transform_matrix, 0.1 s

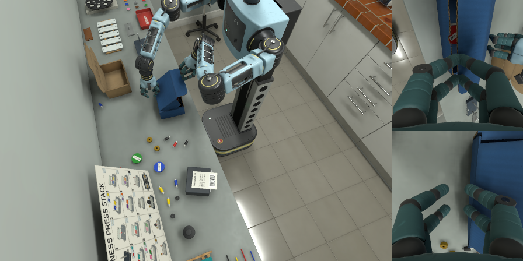R 569 -28 941, 8 -1 -100, -99 9 -8, 21, tips 18 -20 131, 19 17 130, -19 17 130, -19 -20 131. L 369 -7 1028, 51 -6 -86, 85 -9 52, 0, tips 18 6 130, 19 -2 130, -19 -2 130, -19 6 130. Base. Camera 551 741 1883, -14 -43 -89, -94 34 -2
right matrix: -0.089 -0.993 0.077 0.569 -0.996 0.089 -0.009 -0.028 0.002 -0.078 -0.997 0.941; gripper: 0.021; thumb: 0.018 -0.020 0.131; index: 0.019 0.017 0.130; middle: -0.019 0.017 0.130; ring: -0.019 -0.020 0.131
left matrix: 0.106 0.851 0.514 0.369 0.994 -0.090 -0.056 -0.007 -0.002 0.517 -0.856 1.028; gripper: 0.000; thumb: 0.018 0.006 0.130; index: 0.019 -0.002 0.130; middle: -0.019 -0.002 0.130; ring: -0.019 0.006 0.130
base: 0.000 0.000 0.000

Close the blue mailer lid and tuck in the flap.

right matrix: -0.089 -0.996 0.002 0.556 -0.996 0.089 -0.002 -0.028 0.002 -0.003 -1.000 0.946; gripper: 0.024; thumb: 0.018 -0.021 0.131; index: 0.019 0.020 0.131; middle: -0.019 0.020 0.131; ring: -0.019 -0.021 0.131
left matrix: 0.088 0.757 0.648 0.369 0.996 -0.068 -0.056 -0.013 0.001 0.650 -0.760 1.014; thumb: 0.018 0.004 0.129; index: 0.019 0.002 0.128; middle: -0.019 0.003 0.127; ring: -0.019 0.001 0.128
